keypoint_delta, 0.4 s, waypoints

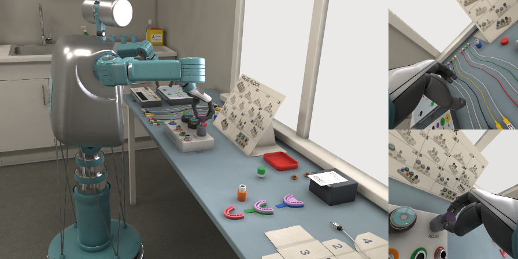R 55 575 1655, 0 100 0, 99 0 -11, 26, tips 16 26 124, 26 65 125, 8 67 125. L -144 551 2091, 0 100 0, -93 0 -37, 54, tips 15 -12 124, 24 -81 125, 6 -81 125. Base. Camera 716, 1 36 93, 100 -3 0

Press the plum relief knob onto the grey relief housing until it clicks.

R501503499514499499485499502t505540481i496480492m498479490 L500500500496500498504500502t500500500i500500500m500500500 B500500500
